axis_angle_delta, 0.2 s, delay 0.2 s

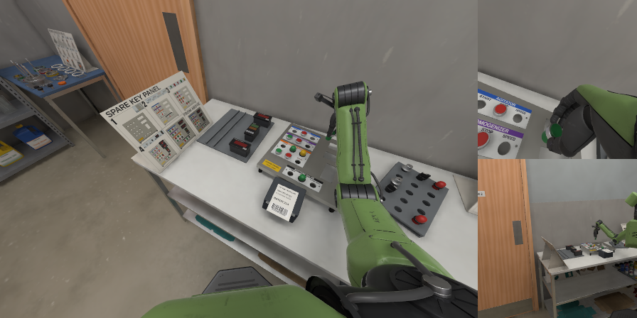R 586 -435 163, 0 0 -100, 58 -82 0, 22, tips 14 28 125, 24 65 125, 7 66 126, -10 43 56. Base. Camera 127 -9 583, 64 -7 -76, -10 -99 0

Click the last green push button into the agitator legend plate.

position: 1.5 0.6 0.1; rotation: 0.17 -0.02 0.99 3.0; gripper: 0.7; thumb: 0.1 1.2 -0.3; index: -0.1 -0.4 -0.1; middle: 0.0 -0.7 -0.2; ring: 0.0 0.0 0.0
base: 0.0 0.0 0.0
